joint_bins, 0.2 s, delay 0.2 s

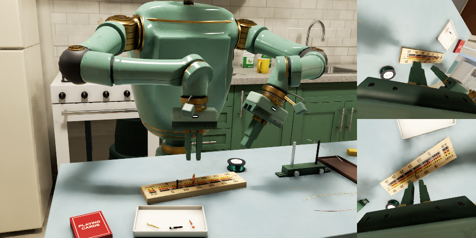R joints 83 40 -85 107 107 -107 124, 476 -167 889, 5 -1 -100, -39 -92 -1, 14. L joints 84 18 -82 82 -111 77 -141, 524 -38 922, -2 -50 -86, 2 -86 50, 0. Torso joints 296. Camera 1183 -533 1207, -88 40 -27, 41 91 2

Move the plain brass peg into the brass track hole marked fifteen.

136 131 127 137 138 124 136 33 128 128 128 128 128 128 128 1 128
